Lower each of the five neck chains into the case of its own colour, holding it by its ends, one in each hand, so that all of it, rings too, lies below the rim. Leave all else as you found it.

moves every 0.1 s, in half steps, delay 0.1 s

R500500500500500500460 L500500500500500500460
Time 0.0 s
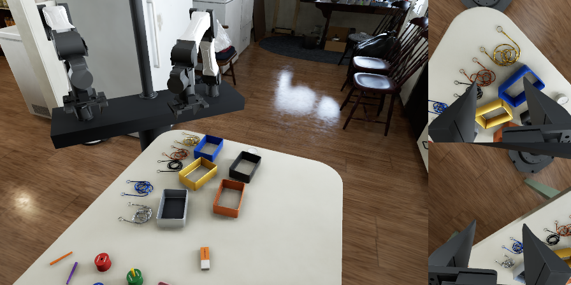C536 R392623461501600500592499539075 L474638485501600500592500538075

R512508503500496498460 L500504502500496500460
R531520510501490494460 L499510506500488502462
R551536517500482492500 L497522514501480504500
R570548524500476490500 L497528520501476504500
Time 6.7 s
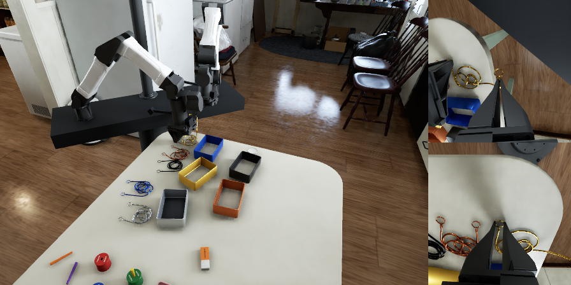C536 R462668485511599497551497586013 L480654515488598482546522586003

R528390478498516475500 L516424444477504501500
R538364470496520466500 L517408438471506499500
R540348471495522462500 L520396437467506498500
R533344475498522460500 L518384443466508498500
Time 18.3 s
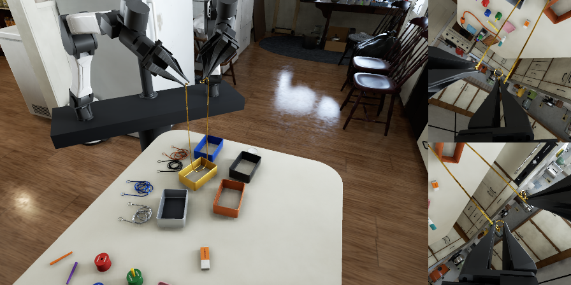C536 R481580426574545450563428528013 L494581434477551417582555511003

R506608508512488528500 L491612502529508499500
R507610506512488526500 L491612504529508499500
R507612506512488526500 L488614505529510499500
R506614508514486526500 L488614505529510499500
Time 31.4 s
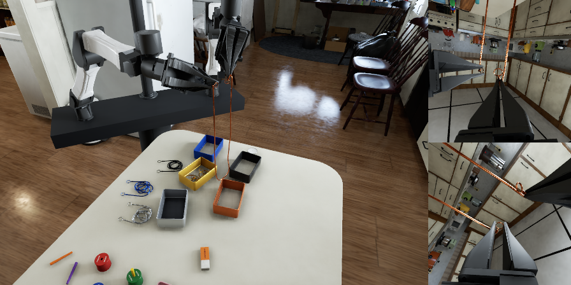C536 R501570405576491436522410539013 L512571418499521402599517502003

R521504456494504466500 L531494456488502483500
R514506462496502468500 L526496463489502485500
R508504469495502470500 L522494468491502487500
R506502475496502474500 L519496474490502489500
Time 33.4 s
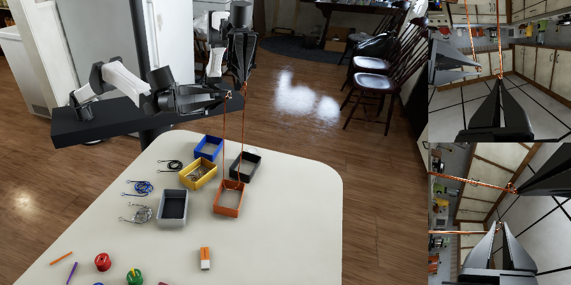C536 R507570395565459437487411544013 L519570406499510400600500499003

hold
hold
hold
hold
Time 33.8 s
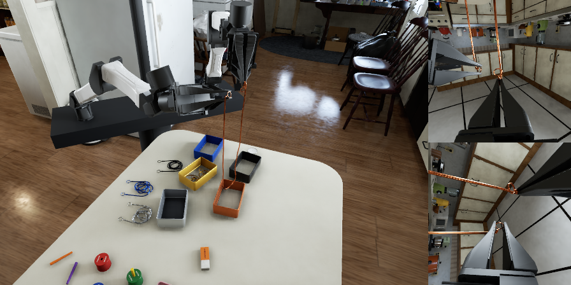C536 R507570395565459437487411544013 L519570406499510400600500499003

hold
hold
hold
hold
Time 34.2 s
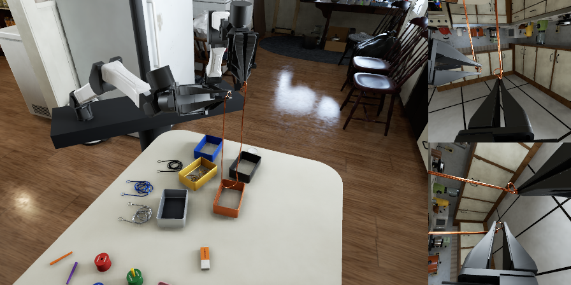C536 R507570395565459437487411544013 L519570406499510400600500499003

hold
hold
hold
hold
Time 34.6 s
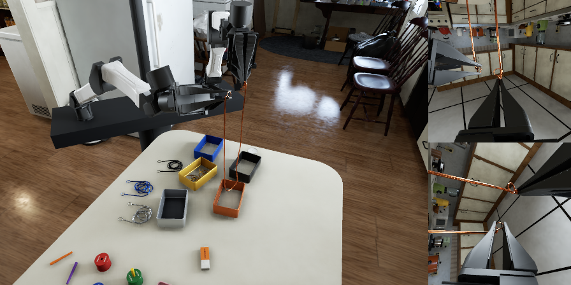C536 R507570395565459437487411544013 L519570406499510400600500499003

hold
hold
hold
hold
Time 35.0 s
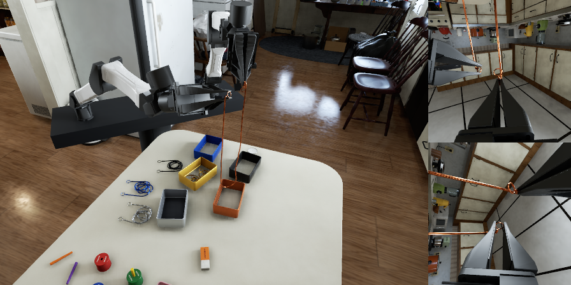C536 R507570395565459437487411544013 L519570406499510400600500499003

L506502493
hold
hold
hold
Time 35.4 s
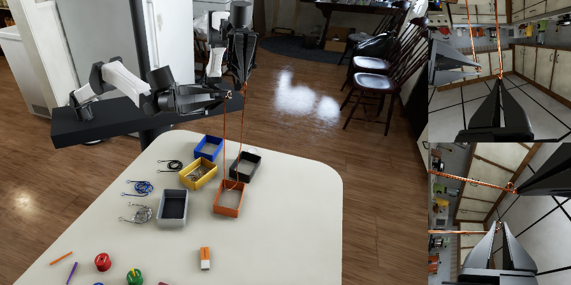C536 R507570395565459437487411544013 L519570406499510400600500499003

hold
hold
hold
hold
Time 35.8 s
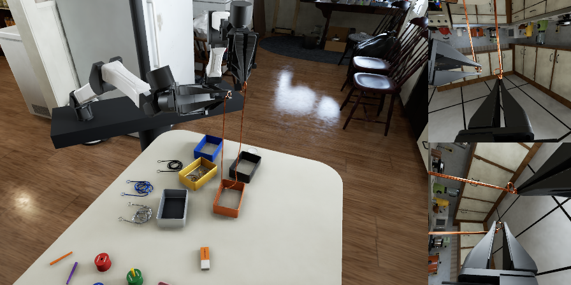C536 R507570395565459437487411544013 L519570406499510400600500499003

hold
hold
hold
hold
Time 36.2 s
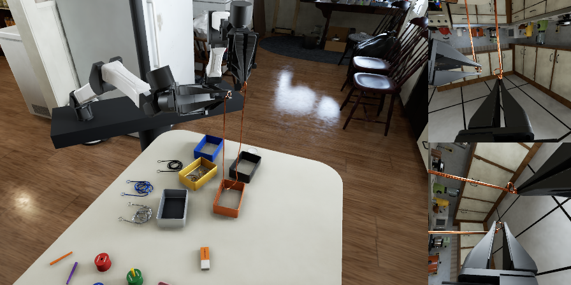C536 R507570394565459437487411544013 L519570406499510400600500499003

hold
hold
hold
hold
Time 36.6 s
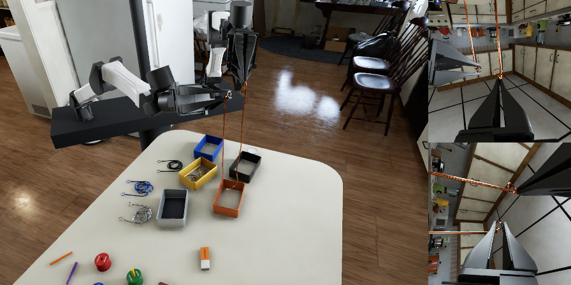C536 R507570394565459437487411544013 L519570406499510400600500499003

hold
hold
hold
hold
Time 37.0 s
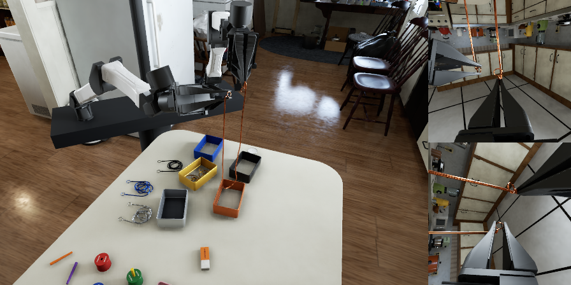C536 R507570394565459437487411544013 L519570406499510400600500499003

hold
hold
hold
hold
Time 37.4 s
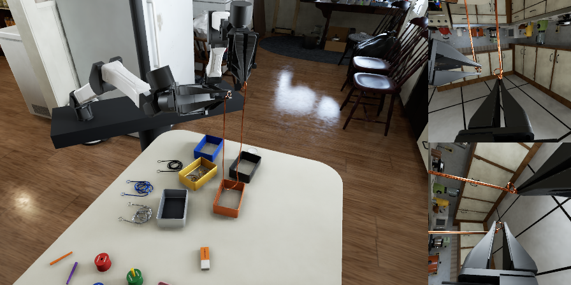C536 R507570394565459437487411544013 L519570406499510400600500499003

hold
hold
hold
hold
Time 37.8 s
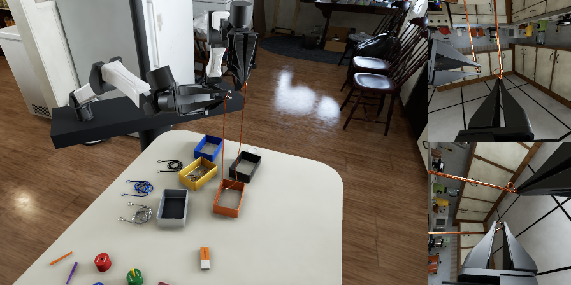C536 R507570394565459437487411544013 L519570406499510400600500499003

hold
hold
hold
hold
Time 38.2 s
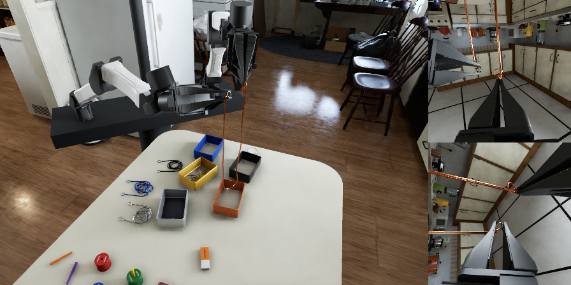C536 R507570394565458437487411544013 L519570406499510400600500499003

hold
R499510496503498503500 L499526496506502500500
R500518500508496508500 L495552497516502502500
R504536501513494516500 L492574498522502503500
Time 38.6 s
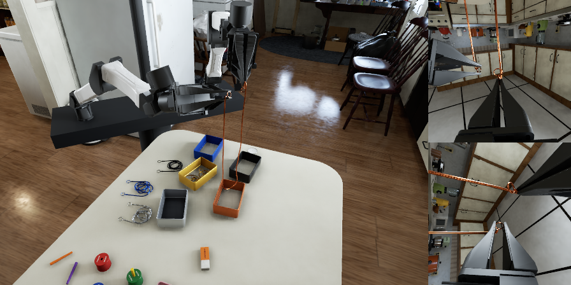C536 R507570395566459437487411544013 L519571406499510401600500499003

R504548499516494520500 L488588497526504504500
R502548500516494520500 L486598499528504505500
R498548501517492521500 L484610500531504508500
R495550503517492521500 L484618500533504508500
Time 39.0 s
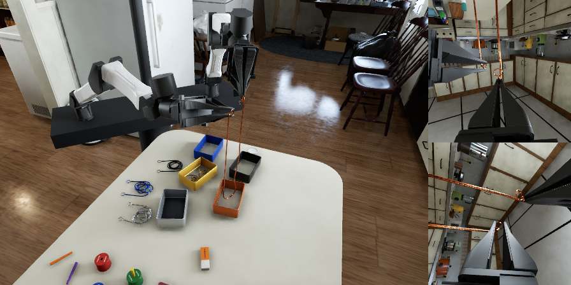C536 R510584394572474436498406535013 L518582406498522403600502498003

R495558503519494521500 L485622501533504508500
R497578503521494524500 L487622501532502506500
R497596503525496525500 L487616501530502505500
R495608503525496525500 L490614500528502505500
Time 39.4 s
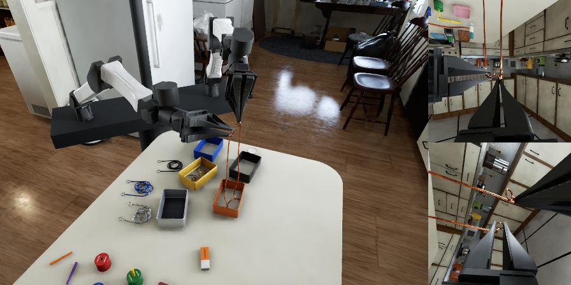C536 R510599394577495437512403523013 L517600406496539408600506498003

R495616503525496525500 L492614500525502506500
R499612504523496522500 L492614498525500506500
R503610505523498522500 L492616500526500504500
R503614503523500522500 L494618500526500504500
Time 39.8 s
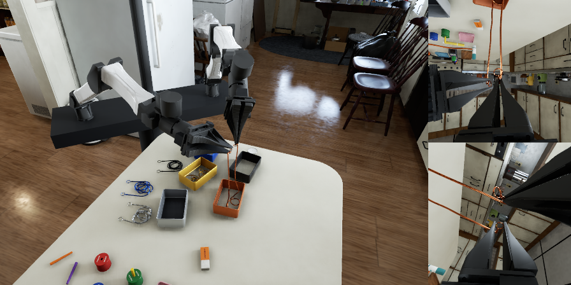C536 R510614396578513439524404511013 L516617406494551414600509498003

R501616502521502522500 L494614499522500503500
R501610504519504521500 L497606497518500502500
R500598506516504518500 L497600497516498502500
R502584507513504514500 L497594495514498501500
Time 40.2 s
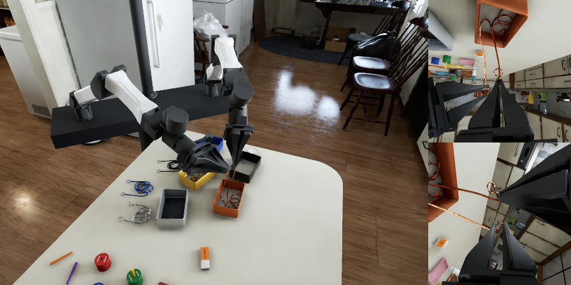C536 R510633396575531442538407499013 L516638406493563423599511500003

R504576507512504511500 L499586496512498501500
R504572507512504511500 L499578496510498500500
R504570507512502511500 L499572496510498500500
R502566507510502511500 L501562496508500502500
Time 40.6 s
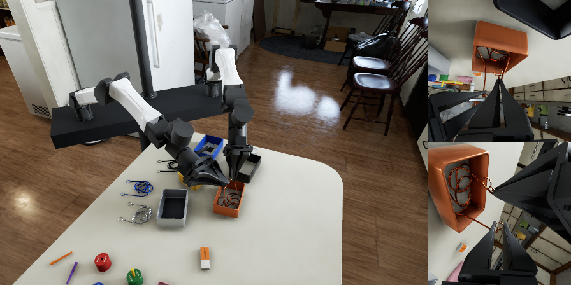C536 R510646397571541442545411491013 L516653406493569428599511502003

R500560506508504510500 L499554498506500501500
R500552506506504508500 L494544499506500501500
R503542505505504505500 L501536496
R503532505505502505500 L501530496
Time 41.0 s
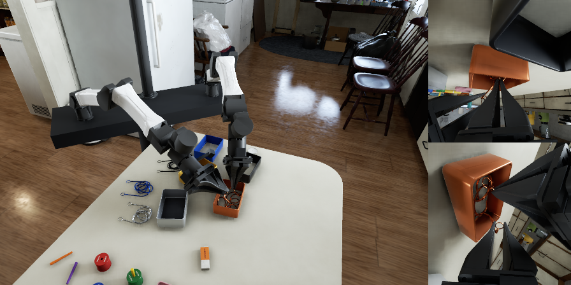C536 R510655397567547443549414487013 L516661406493572431599512502003

R503526505 L497524497502500500500
hold
hold
L499512498
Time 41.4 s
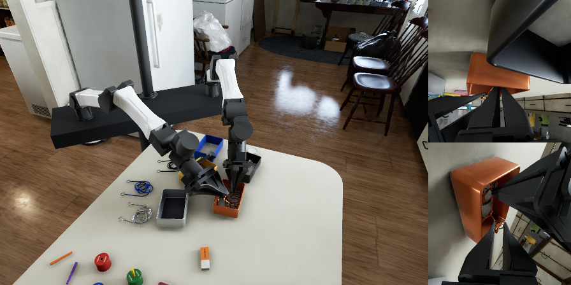C536 R510657397566549443550415486013 L516664406493573432599512502003

L499512498
R503516505501502502510 L500512498502498500512
R503516505501502502508 L499510498
hold
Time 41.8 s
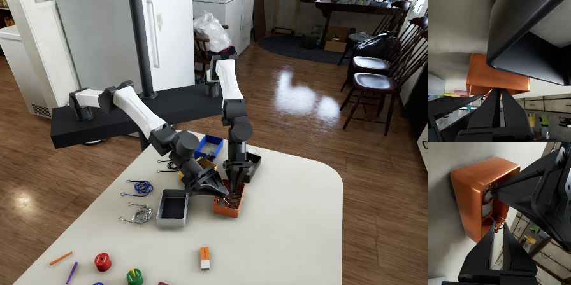C536 R510657397566549443550415486020 L517664406493573432599512503009

hold
L498512501502500500500
hold
hold
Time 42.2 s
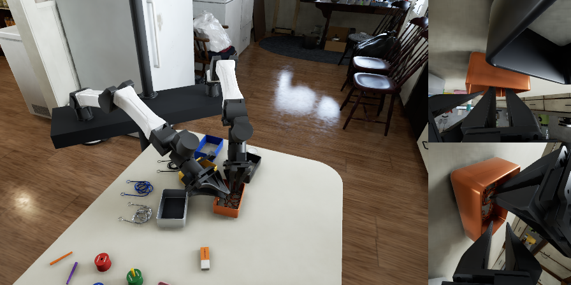C536 R510657397566549443551415486021 L517664406493573432599512502015

R489486501494494507500 L508480502499504496500
R477458502486486513507 L512448503496508493500
R468438515482478522500 L494426509497516489500
R454424518477472527500 L476412513495522486514
R436424517473468533500 L464406522498528485500
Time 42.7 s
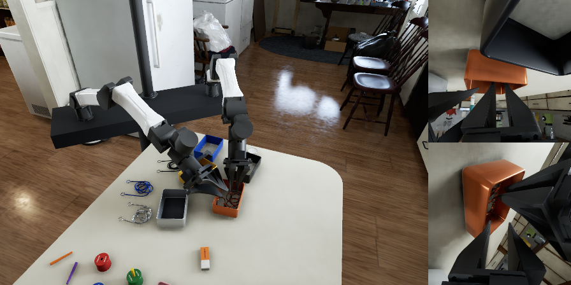C536 R507655399566551445559419495028 L516661407492573433600508498015

R415436518474464539500 L443412531500534484500
R395458523477460544500 L421432544508542483500
R379480530480456549500 L407458559515546483500
R369496540481454551500 L398482571520550484500
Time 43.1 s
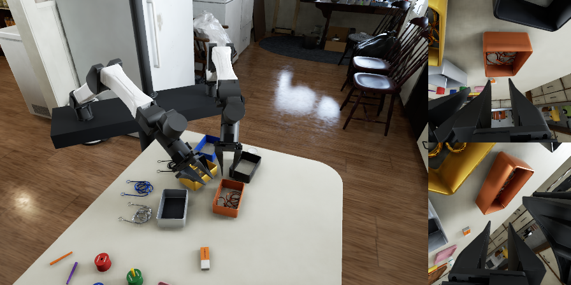C536 R493646403564559451574437522028 L509648412487575435598498479029

R365502547484452550500 L398492578522552485500
R359502552486448548500 L397496582524556485500
R358498549487446544500 L397494584522556485500
R356496547488444540500 L397494584520558486500
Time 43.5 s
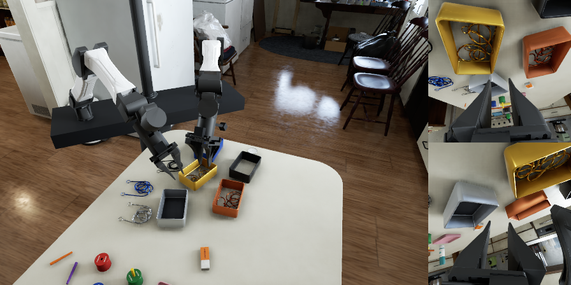C536 R469648410556574462579466551028 L491649424477585453585494448029

R356498547489444536500 L397496584517560488500
R363504546490444533500 L399502582517560490500
R372508544491446527500 L408512580516558492500
R380514544494450523500 L417528578518556492500
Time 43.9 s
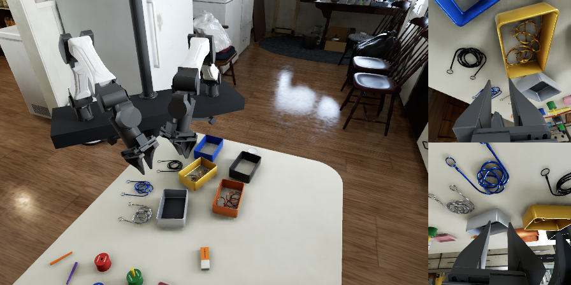C536 R443650418547584474561490578028 L472651439471592474560496420029

R387516542497452522500 L428544575518554492500
R400516539498456518500 L439552563516548492500
R416514533497458514500 L452560554516542494500
R437510528496464507500 L466558545514534493500
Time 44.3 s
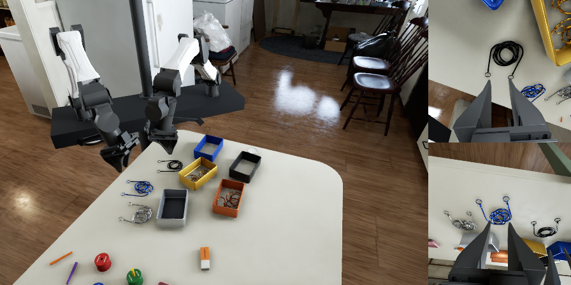C536 R423654424540590485535500594028 L459655450470595491531501405029

R458506520497470505500 L479550536514528495500
R476500515498482501500 L489534526
L494522517507508498500
hold
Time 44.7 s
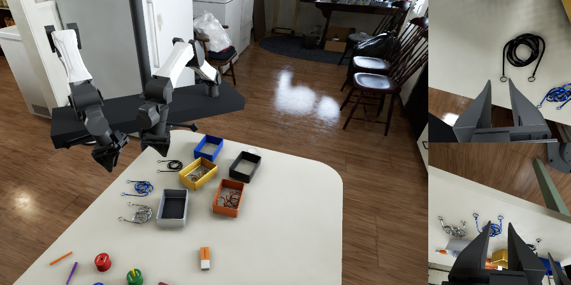C536 R414656427538592490517504599028 L454662455472596501514505401029

hold
L493522496500504500500
L487528484498504501500
L486534482
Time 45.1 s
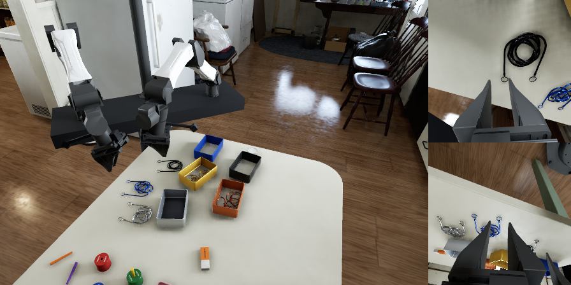C536 R414656428538592491516503599028 L454662455472596501514505401029

L487532486498502501500
L493530494498502500500
L496528501500502500500
L498532510
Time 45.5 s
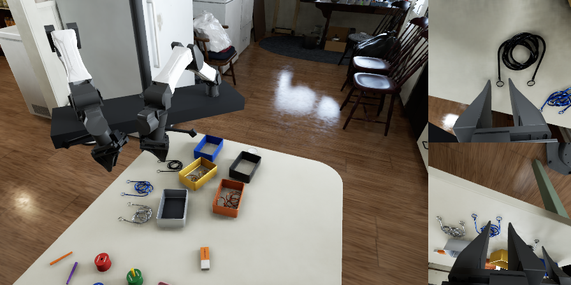C536 R414656428538592491516503599028 L453666453472596499514503401029

L499532512507502498500
L501532513
L499526514507502498500
L499526514507502498472
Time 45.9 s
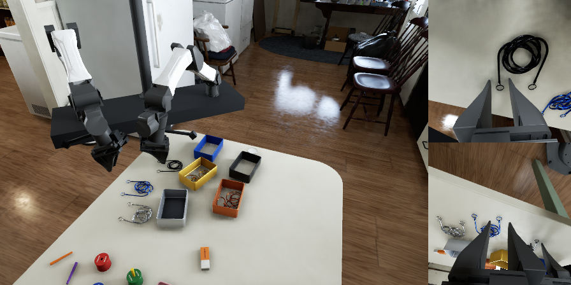C536 R414656428538592491516503599028 L453668453472596500514504401029

hold
hold
hold
hold
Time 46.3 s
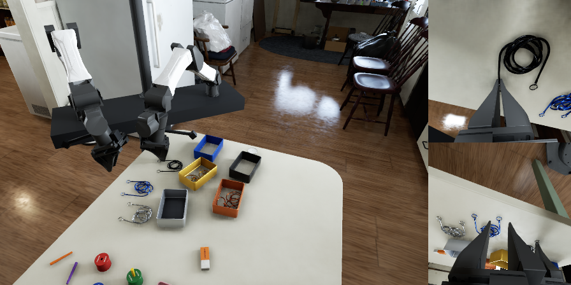C536 R414656428538592491516503599028 L453668453472596500514504401002

hold
R506498501505502505494 L499496504498502501500
R514500501509502513500 L502466500488502507500
R528500503512502517500 L508444508483502510500
R548500508512496519500 L513428516481502512500
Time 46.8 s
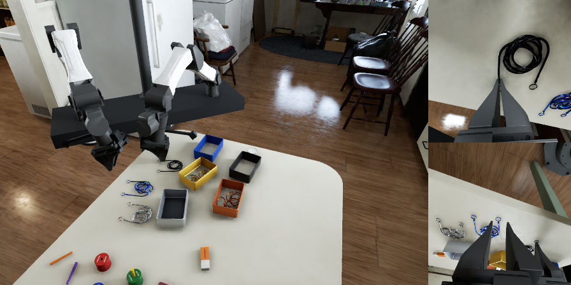C536 R414656428535593493517501599022 L454668453471596499514503401002

R567502519512492519500 L519428521479500511500
R584502525512490519500 L529440532479498509500
R599504531508488516500 L536458546484498508500
R609508533504484516500 L536474552486500507500
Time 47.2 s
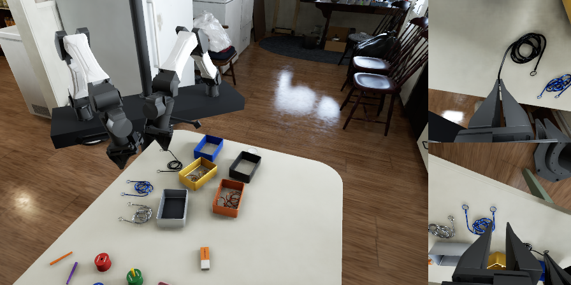C536 R425655431525597500513497599022 L457658459466593489514493401002

R613516536501484513500 L534484554486500507500
R607526535500486510500 L529488548484500508500
R585534531500490510500 L522488536484500508500
R562540526501492513500 L515486522484502506500
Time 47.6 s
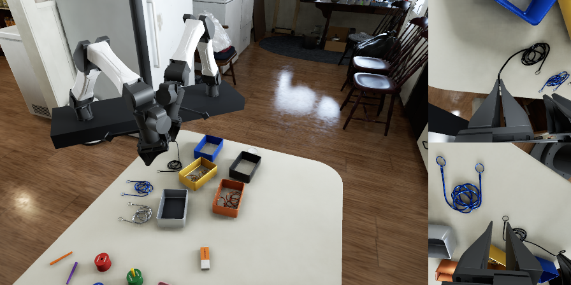C536 R446657436518598503503496600022 L463656468463591481515485402002

R535532517 L508488510488502505500
hold
hold
L502494500
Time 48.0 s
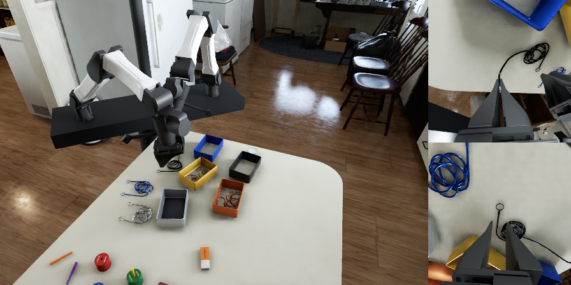C536 R454662439513599504500496600022 L464655471460588475515480403002

hold
R500508500
R494524500501502504500
R487542501
R489550503
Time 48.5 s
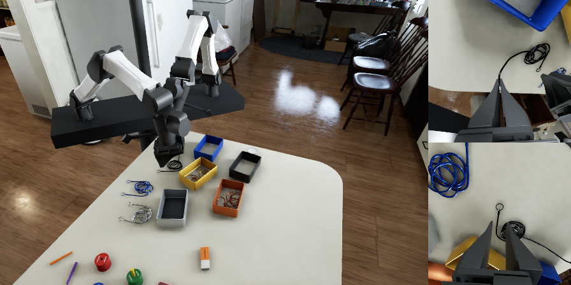C536 R453662439513599504500496600022 L464655471460588476515480403002

R491546504
R494534500
R494528500
R493528504
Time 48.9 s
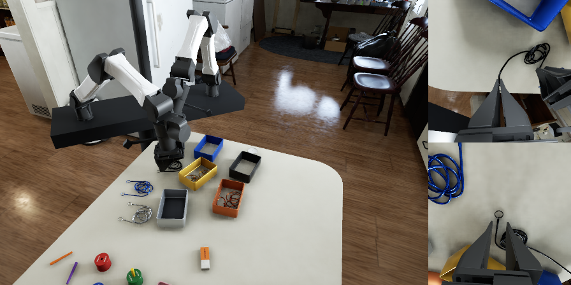C536 R453667439513599504500496600022 L464655471460588476515480403002

R491528504502502507500
R489528503
R488528505
R488528505505502505478
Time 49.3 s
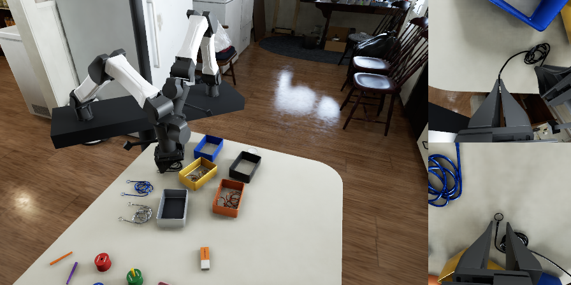C536 R453669440513599504500496600022 L464655471460588476515480403002

R488530505
hold
hold
hold
